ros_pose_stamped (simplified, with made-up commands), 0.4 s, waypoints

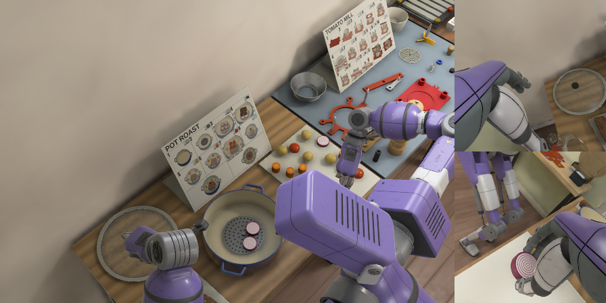R 285 -391 830, 0 0 -100, -23 97 0, 39, tips 15 17 124, 24 72 126, 6 71 125, -10 42 57. L 499 274 1168, 0 0 -100, -100 0 0, 96, tips 15 12 123, 23 -106 124, 6 -106 125, -10 -40 67. Base. Camera 86 533 2196, 35 -47 -81, -81 -59 -1
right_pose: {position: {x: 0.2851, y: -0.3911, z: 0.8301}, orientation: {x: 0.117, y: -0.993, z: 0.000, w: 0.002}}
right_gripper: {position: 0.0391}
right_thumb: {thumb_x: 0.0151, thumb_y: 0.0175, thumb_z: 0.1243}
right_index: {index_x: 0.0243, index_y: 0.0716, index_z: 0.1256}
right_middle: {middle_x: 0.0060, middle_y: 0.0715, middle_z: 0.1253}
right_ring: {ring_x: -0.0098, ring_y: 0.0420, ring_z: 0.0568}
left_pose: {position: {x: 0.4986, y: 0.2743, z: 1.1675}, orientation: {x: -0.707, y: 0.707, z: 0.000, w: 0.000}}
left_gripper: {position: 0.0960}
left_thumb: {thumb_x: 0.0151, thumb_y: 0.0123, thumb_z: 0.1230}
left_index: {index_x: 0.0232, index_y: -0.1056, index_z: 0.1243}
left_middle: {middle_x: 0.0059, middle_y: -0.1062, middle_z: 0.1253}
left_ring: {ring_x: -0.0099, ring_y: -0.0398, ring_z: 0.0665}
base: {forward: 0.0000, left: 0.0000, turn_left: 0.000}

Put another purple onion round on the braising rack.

right_pose: {position: {x: 0.3268, y: -0.3132, z: 0.8584}, orientation: {x: 0.118, y: -0.993, z: 0.000, w: 0.002}}
right_gripper: {position: 0.0245}
right_thumb: {thumb_x: 0.0152, thumb_y: 0.0260, thumb_z: 0.1229}
right_index: {index_x: 0.0231, index_y: 0.0662, index_z: 0.1247}
right_middle: {middle_x: 0.0057, middle_y: 0.0685, middle_z: 0.1247}
right_ring: {ring_x: -0.0098, ring_y: 0.0427, ring_z: 0.0560}
left_pose: {position: {x: 0.4986, y: 0.2745, z: 1.1674}, orientation: {x: -0.707, y: 0.707, z: 0.000, w: 0.000}}
left_thumb: {thumb_x: 0.0151, thumb_y: 0.0120, thumb_z: 0.1231}
left_index: {index_x: 0.0226, index_y: -0.1057, index_z: 0.1242}
left_middle: {middle_x: 0.0055, middle_y: -0.1062, middle_z: 0.1253}
left_ring: {ring_x: -0.0099, ring_y: -0.0398, ring_z: 0.0664}
base: {forward: 0.0000, left: -0.0002, turn_left: 0.000}
